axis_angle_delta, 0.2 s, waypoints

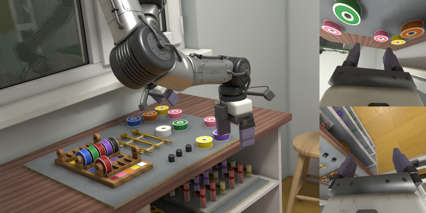R 329 -118 147, 0 0 -100, 64 -77 0, 94. L 43 331 105, 31 52 -79, -86 52 0, 60. Camera 453 -1286 628, -25 92 -31, 97 23 -10

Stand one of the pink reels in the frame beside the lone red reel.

right position: 0.0 0.0 0.0
left position: 0.2 5.0 -0.3; rotation: 0.86 -0.51 0.01 9.0
